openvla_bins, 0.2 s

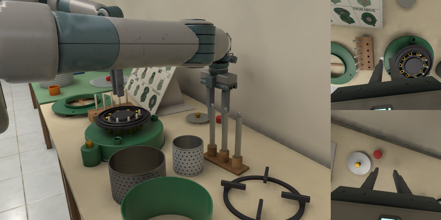R 184 27 1075, 4 93 36, 59 27 -76, 54. L -169 -64 1094, 5 93 36, 59 27 -76, 22. Base. Camera 1274, -5 -93 -37

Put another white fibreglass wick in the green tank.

128 128 128 128 128 128 108 106 117 156 128 128 128 43 128 128 128
